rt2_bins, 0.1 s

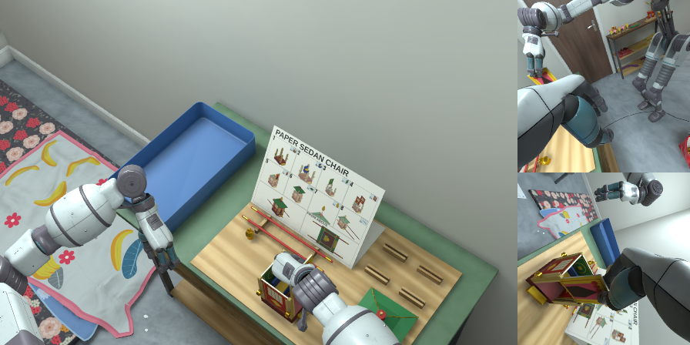R 725 28 261, 59 2 -81, -3 100 1, 0, tips 21 48 153, 30 68 154, 6 67 154. L 533 399 215, -21 -1 -98, 13 99 -4, 40, tips 22 -28 153, 30 -88 154, 6 -88 155. Base. Camera 97 -448 1761, 44 41 -80, 60 -80 -8

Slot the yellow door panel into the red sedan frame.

0 128 128 120 128 128 128 255 128 128 128 128 128 128 128 128 128 128 128 128 128 128 128 169 128 128 128 128 128 128 128 128 128 128 128 128
